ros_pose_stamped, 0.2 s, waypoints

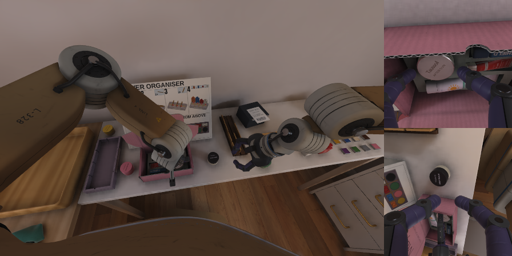R 332 -124 160, 22 33 -92, -94 -18 -29, 18, tips 0 -18 146, 0 17 147. L 336 114 51, 32 11 -94, -26 96 2, 55, tips 0 20 147, 0 -51 147. Base. Head 6 52. Camera 94 6 613, 61 6 -79, 10 -99 0
right_pose: {position: {x: 0.3320, y: -0.1236, z: 0.1595}, orientation: {x: -0.768, y: 0.607, z: 0.015, w: 0.202}}
right_gripper: {position: 0.0178}
right_thumb: {thumb_x: 0.0000, thumb_y: -0.0177, thumb_z: 0.1458}
right_index: {index_x: 0.0000, index_y: 0.0167, index_z: 0.1465}
left_pose: {position: {x: 0.3359, y: 0.1136, z: 0.0509}, orientation: {x: -0.130, y: 0.977, z: 0.032, w: 0.167}}
left_gripper: {position: 0.0550}
left_thumb: {thumb_x: 0.0000, thumb_y: 0.0202, thumb_z: 0.1468}
left_index: {index_x: 0.0000, index_y: -0.0513, index_z: 0.1468}
base: {forward: 0.0000, left: 0.0000, turn_left: 0.000}
head: {pan: 0.104, tilt: 0.906}

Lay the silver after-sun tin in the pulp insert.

right_pose: {position: {x: 0.3317, y: -0.1240, z: 0.1597}, orientation: {x: -0.768, y: 0.607, z: 0.015, w: 0.202}}
right_gripper: {position: 0.0182}
right_thumb: {thumb_x: 0.0000, thumb_y: -0.0180, thumb_z: 0.1461}
right_index: {index_x: 0.0000, index_y: 0.0169, index_z: 0.1465}
left_pose: {position: {x: 0.3348, y: 0.1139, z: 0.0866}, orientation: {x: -0.074, y: 0.984, z: 0.024, w: 0.160}}
left_gripper: {position: 0.0600}
left_thumb: {thumb_x: 0.0000, thumb_y: 0.0201, thumb_z: 0.1466}
left_index: {index_x: 0.0000, index_y: -0.0573, index_z: 0.1468}
head: {pan: 0.101, tilt: 0.906}
